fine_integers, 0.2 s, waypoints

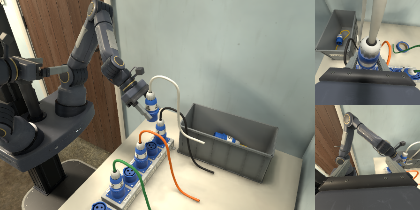R 306 -74 491, 1 95 -33, 100 0 4, 110. L 579 104 280, 76 0 -65, -1 -100 -1, 54. Base. Camera 961 -523 878, -40 69 -61, 87 50 0
30631,-7357,49082,-14374,-14754,-10667,11000,57857,10439,27999,-28470,146,-13221,5383,0,0,0

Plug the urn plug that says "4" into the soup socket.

30680,-7400,49081,-14377,-14750,-10669,11000,57516,10600,22613,-28458,139,-13212,4396,1,-7,1
